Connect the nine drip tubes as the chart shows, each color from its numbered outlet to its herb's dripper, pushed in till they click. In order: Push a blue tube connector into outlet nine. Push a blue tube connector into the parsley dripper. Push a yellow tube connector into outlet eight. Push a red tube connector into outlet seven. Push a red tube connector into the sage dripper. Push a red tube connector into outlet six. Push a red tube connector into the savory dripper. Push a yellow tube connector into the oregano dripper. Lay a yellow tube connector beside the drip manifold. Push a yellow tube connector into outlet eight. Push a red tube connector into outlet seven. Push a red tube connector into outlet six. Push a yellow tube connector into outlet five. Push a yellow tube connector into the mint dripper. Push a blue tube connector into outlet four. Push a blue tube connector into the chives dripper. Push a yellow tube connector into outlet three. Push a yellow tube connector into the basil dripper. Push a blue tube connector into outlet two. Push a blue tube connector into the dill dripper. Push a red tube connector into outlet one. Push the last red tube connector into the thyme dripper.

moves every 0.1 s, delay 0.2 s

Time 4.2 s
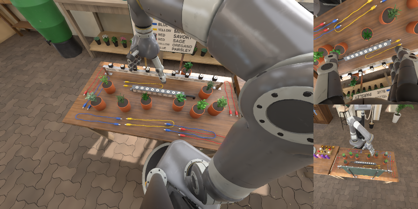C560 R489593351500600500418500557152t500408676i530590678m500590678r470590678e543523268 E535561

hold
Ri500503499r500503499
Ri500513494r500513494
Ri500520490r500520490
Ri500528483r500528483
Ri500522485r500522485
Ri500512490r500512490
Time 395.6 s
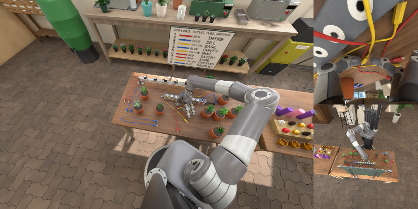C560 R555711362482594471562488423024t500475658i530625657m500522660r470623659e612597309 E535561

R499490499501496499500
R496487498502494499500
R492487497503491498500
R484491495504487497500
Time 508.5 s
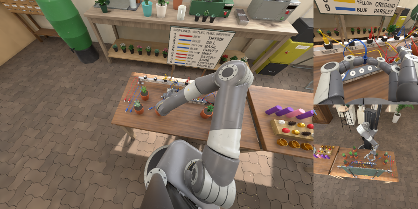C561 R548680384549538579586495450006t500483659i530595676m500512660r470594676e574576323 E535561

R511522499
R504515499501500500500
R501508500
R500503500
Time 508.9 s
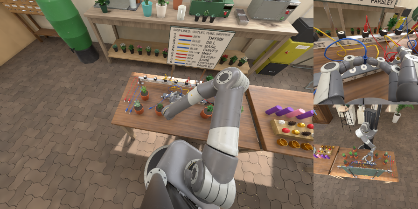C561 R555690384548535581587495451006t500483659i530595676m500512660r470594676e577584325 E535561

Rt500517489m500476485
hold
hold
hold
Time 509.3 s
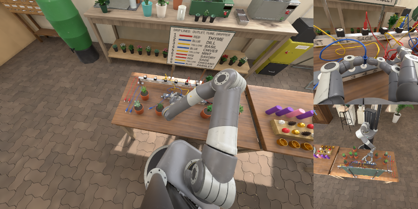C560 R555692384548535581587495451006t500483659i530595676m500512660r470594676e577586326 E535561

hold
hold
hold
hold
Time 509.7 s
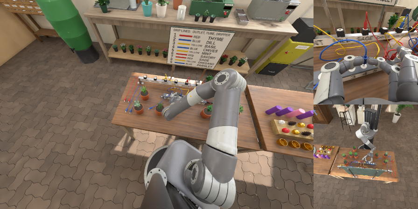C560 R555692384548535581587495451006t500483658i530595676m500513661r470594676e577586326 E535561

hold
hold
hold
hold
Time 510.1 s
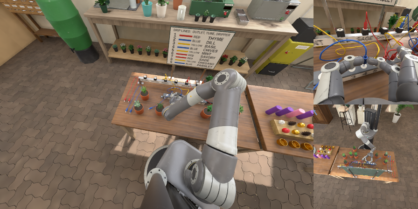C560 R555692384548535581587495451006t500483658i530595676m500513661r470594676e577586326 E535561

hold
hold
hold
hold
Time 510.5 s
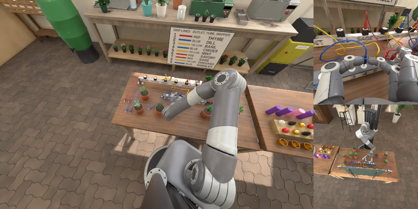C560 R555692384548535581587495451006t500483658i530595676m500513661r470594676e577586326 E535561

hold
hold
hold
hold
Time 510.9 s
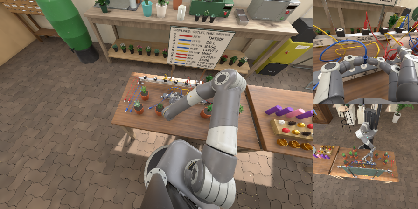C560 R555692384548535581587495451006t500483658i530595676m500513661r470594676e577586326 E535561

hold
hold
hold
hold
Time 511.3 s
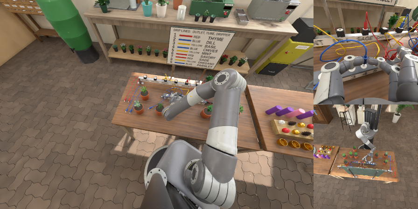C560 R555692384548535581587495451006t500483658i530595676m500513661r470594676e577586326 E535561

hold
hold
hold
hold
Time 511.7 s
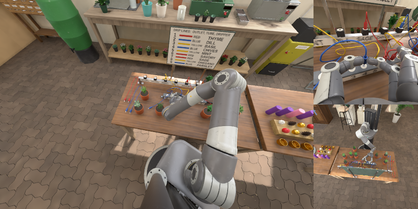C560 R555692384548535581587495451006t500483658i530595676m500513661r470594676e577586326 E535561

hold
hold
R499492499499500501500
R498482498497500501500
R497468497495500502500
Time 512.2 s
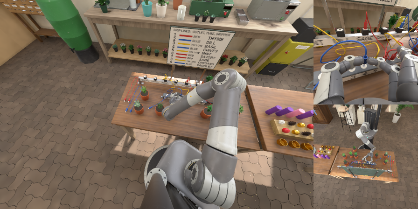C560 R555692384548535581587495451006t500483658i530595676m500513661r470594676e577586326 E535561

R496456496494500503500e512453474
R497450492492498504500e517445463
R498448489491496505500e518441452
R499446487491495505500e517440442
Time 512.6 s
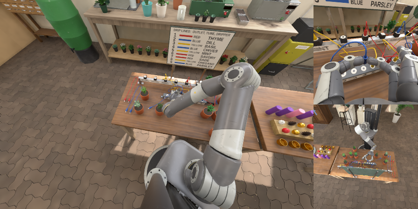C561 R553679383546541578587495452006t500483658i530595676m500513661r470594676e580572318 E535561

R500447485490494504500e513443435
R501453485491493504500t500515490m500475483e508450435
R501459487492494504500e502459438
R502465489492495503500e495466443
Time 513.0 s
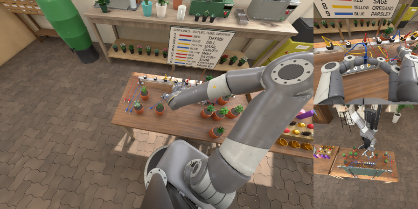C560 R553657377538555575591494459006t500484658i530595676m500513661r470594676e586546295 E535561

R505473491494495502500e489472450
R507480491496495502500e490479458
R509483491497496501500e493485463
R509483491497496501500
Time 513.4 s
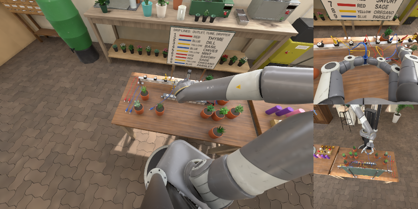C560 R553642372529564571594494467006t500484658i530595676m500513661r470594676e584531270 E535561

R510485491497496501500e507495468
R513488490497495501500e525505473
R516489489498495501500e539513475
R517488489498495501500e543518475
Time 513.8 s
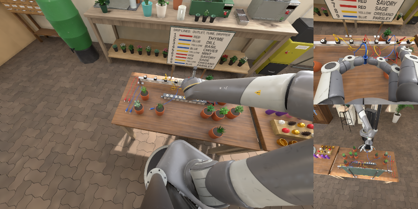C560 R557634367523568570596494474006t500484658i530595676m500513661r470594676e584526255 E535561

R516488489498495500500e538518474
R521486486498494500500e538522465
R527482481497492501500e542529455
R532481478497491501500e538532450
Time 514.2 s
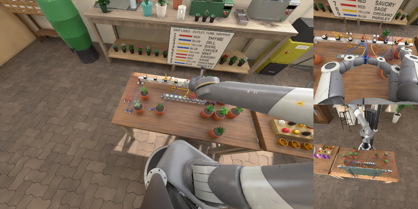C561 R565628361516570569598494483006t500484658i530595676m500513661r470594676e605535239 E535561

R534483479497491501500e532534452
R533488482498491500500e529538459
R533495485499493500500e527540467
R533499488499494500500m500474482e523539473
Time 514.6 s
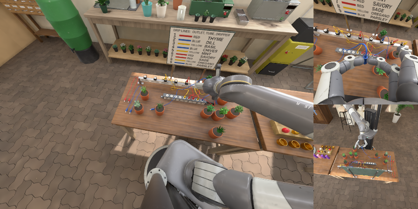C560 R577622353508573568600494495006t500484658i530595676m500513661r470594676e616546222 E535561

R532500489499494500500
R531501489499494500500
R531500489500495500500
R526500491500496500500
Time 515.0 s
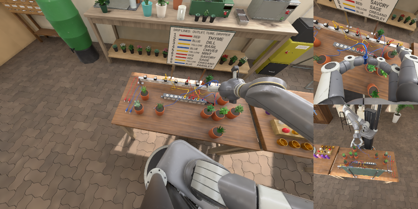C561 R591620347500574568600494506006t500484658i530595676m500513661r470594676e627564209 E535561

R518500493499497500500
R511501496499498500500
hold
R501500500
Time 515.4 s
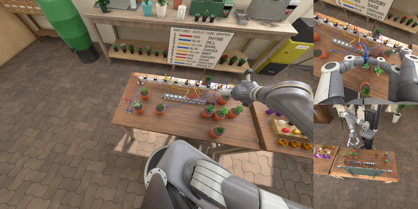C560 R603620343495574567599494513006t500483659i530595676m500512661r470594676e631577201 E535561

hold
hold
hold
hold
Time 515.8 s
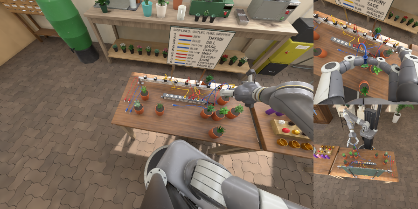C560 R603620343495574567599494513006t500483659i530595676m500512661r470594676e632577201 E535561

hold
hold
hold
hold
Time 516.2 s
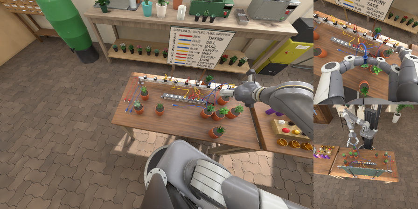C560 R603620343495574567599494513006t500483659i530595676m500512661r470594676e631577201 E535561

hold
hold
R495495499500502500500
R488490497500505500500
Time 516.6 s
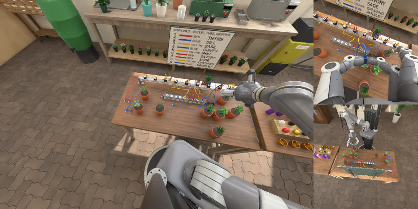C560 R603620343495574567599494513006t500483659i530595676m500512661r470594676e631577201 E535561

R477482495500509500500
R469476493500512500500
R464472492500514500500
R461470492500515500500
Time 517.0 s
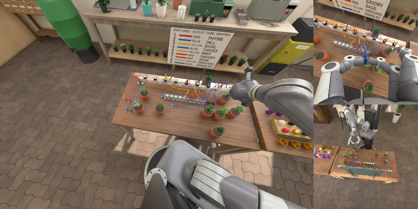C560 R594613341504574567600494500006t500483659i530595676m500512661r470594676e622562200 E535561

R461471492500515500500e464460506
R460474491501514500500e480475514
R462479491502513500500e492484519
R463483490503511499500e502490526
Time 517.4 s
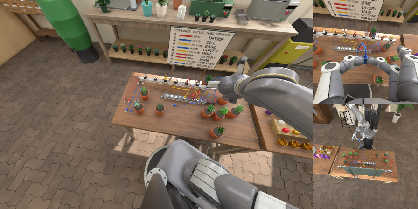C560 R578600337519573565597494477006t500483659i530595676m500512661r470594676e608545203 E535561

R467488491503509499500e516500537
R474491493502507499500e524506546
R477493494502506499500e521506549
R474493493503506499500e511500552
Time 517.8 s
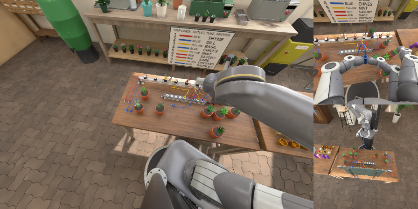C560 R564594332530570565593494463006t500483659i530595676m500512661r470594676e612543217 E535561

R470494490503508498500e499493552
R469495488503509497500e486486548
R469496487504509497500e476481539
R470498486504508498500e469478529
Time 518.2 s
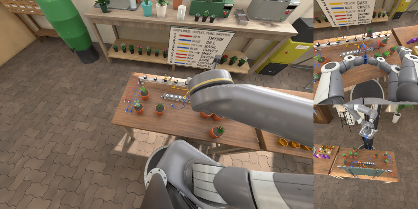C560 R553592329538567564589495454006t500483659i530595676m500512661r470594676e614542234 E535561

R472500485503508498500e464477520
R473500486502508497500t500515491m500474481e461477514
R474500486502508497500e460479508
R479500488502507498500e465483504
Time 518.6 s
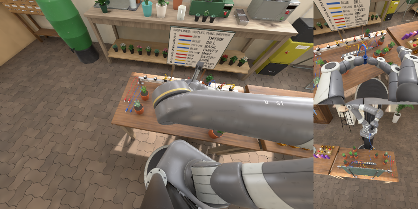C560 R540591322548561563582495443006t500483659i530595676m500512661r470594676e602534246 E535561

R486500492502504499500e476489501
R492500496501502500500t500517488m500477483e486494500
R497500498500501500500
hold
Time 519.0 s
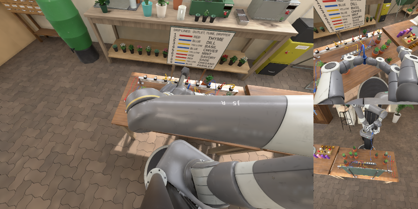C560 R532591318555558560576495436005t500482661i530595676m500510659r470594676e587526249 E535561

Rm500478485
hold
hold
hold
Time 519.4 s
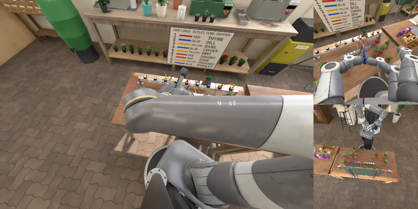C560 R532591317555558560576495435005t500482661i530595676m500510659r470594676e585525248 E535561

hold
Rt500518487m500479486
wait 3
R502498501
R504495502500499500500
R507491504500498499500e513506504
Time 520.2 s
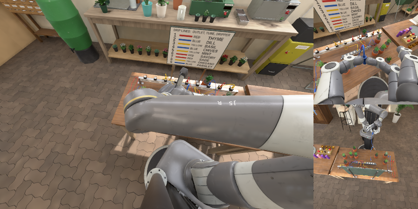C560 R532591318555558560576494435005t500482661i530595676m500510659r470594676e586526248 E535561

R509487505501498499500t500518486m500479487e516508506
R510485506501497499500e518509506
R510485506501497499500e519510505
R511485506501497499500e518511506
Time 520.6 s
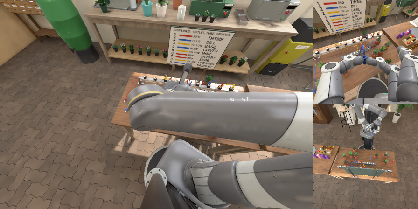C560 R535588319554558561578494437005t500482661i530595676m500510659r470594676e590528250 E535561

R511485506501497499500e518512507
R511485506502498499500e517512508
R510485506502498499500m500479488e516512509
R510485506501497499500e515512509
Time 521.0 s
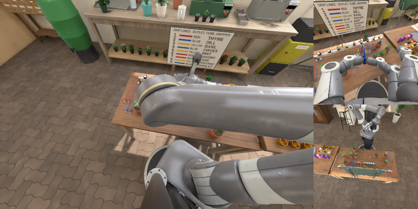C560 R539581322551556565581494441005t500482660i530595676m500510659r470594676e599533253 E535561

R509487506501497499500e514511509
R507490504e509509508
R505493503e505506505
R502497501501500499500
